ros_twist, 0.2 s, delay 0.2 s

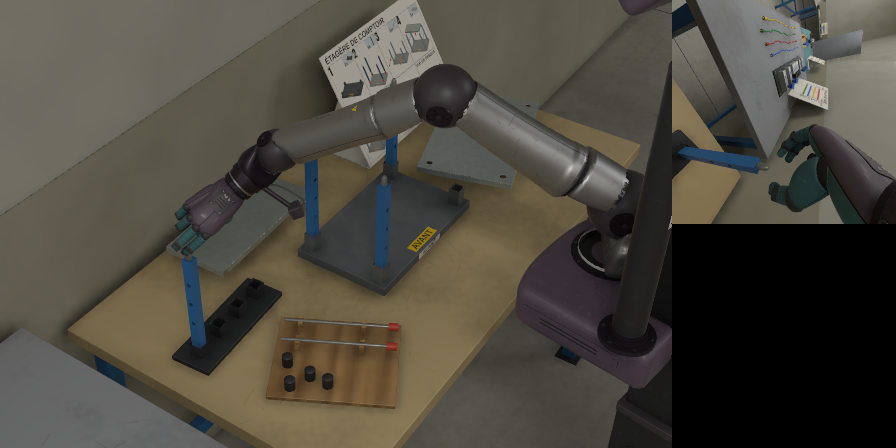R 680 411 313, 62 14 -77, -22 98 0, 37, tips 15 21 124, 23 73 125, 6 73 125, -9 40 66, -21 39 60. Base. Camera -531 1310 1564, 53 -56 -63, -73 -69 0

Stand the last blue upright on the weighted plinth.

twist: {linear: {x: 0.019, y: 0.006, z: -0.109}, angular: {x: 0.00, y: 0.00, z: 0.00}}
gripper: {position: 0.036}
thumb: {thumb_x: 0.000, thumb_y: 0.000, thumb_z: 0.000}
index: {index_x: 0.000, index_y: 0.000, index_z: 0.000}
middle: {middle_x: 0.000, middle_y: 0.000, middle_z: 0.000}
ring: {ring_x: 0.000, ring_y: 0.000, ring_z: 0.000}
little: {little_x: 0.000, little_y: 0.000, little_z: 0.000}
cmd_vel: {linear: {x: 0.000, y: 0.000}, angular: {z: 0.00}}
